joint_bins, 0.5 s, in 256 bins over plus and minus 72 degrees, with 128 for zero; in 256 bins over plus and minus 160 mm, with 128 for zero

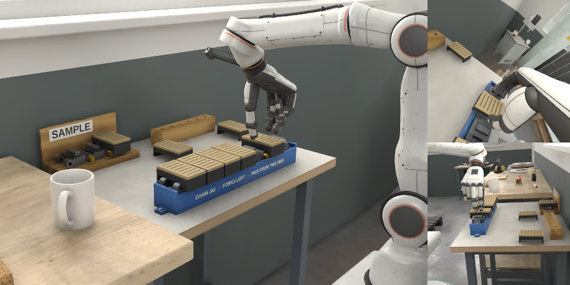R joints -6 -1 101 -69 104 68, 520 -85 119, -1 0 -100, -1 -100 0, 60, tips 22 26 177, 34 107 178, 9 106 178, -14 57 92, -30 55 84. Torso joints 310. Base. Camera -295 1049 538, 63 -71 -32, -75 -66 2

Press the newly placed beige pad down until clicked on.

128 128 128 128 128 128 57 128 135 128 128 119 128 128 120 128 128 128 128 128 128 128 128 128 128 128
